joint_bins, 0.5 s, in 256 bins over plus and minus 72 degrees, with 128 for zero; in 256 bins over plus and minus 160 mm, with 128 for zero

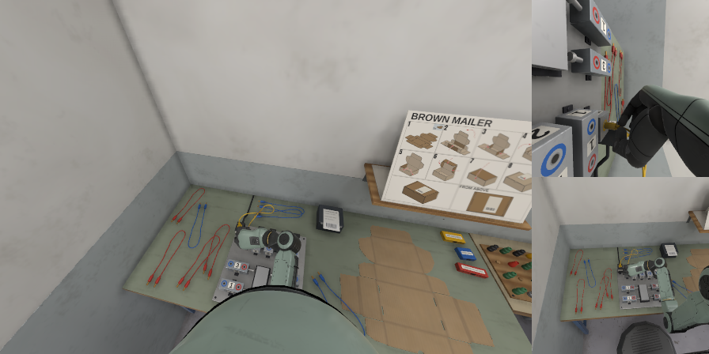R joints 6 -5 106 59 -83 -133, 516 149 86, 68 34 -65, -39 92 8, 0, tips 21 45 128, 25 66 130, 8 52 86, -13 49 76. Torso joints 771. Base. Head 7 46. Camera 109 9 892, 69 8 -72, 11 -99 0

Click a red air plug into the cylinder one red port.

129 128 133 128 125 131 35 128 122 128 127 135 129 128 127 130 128 128 130 129 128 128 128 128 128
